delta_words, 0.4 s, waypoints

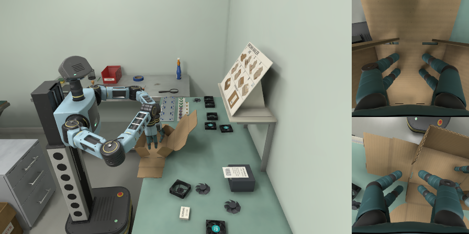R -155 788 1091, 1 100 2, -20 -1 98, 31, tips 18 -24 131, 19 23 131, -19 24 131, -19 -24 131. L -150 881 1276, 0 100 0, 100 0 -4, 44, tips 19 31 131, 19 -30 131, -19 -30 131, -19 27 131. Base. Camera 1698, -1 49 87, 100 3 0

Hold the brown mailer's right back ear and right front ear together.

R right 4 down 2 away 4 tipnear 1 cw 14 open 1t500500500i500501500m500501500r500499500 L down 15 away 1 tipaway 0 open 4t500501501i500498501m500498501r500505500 B500500500
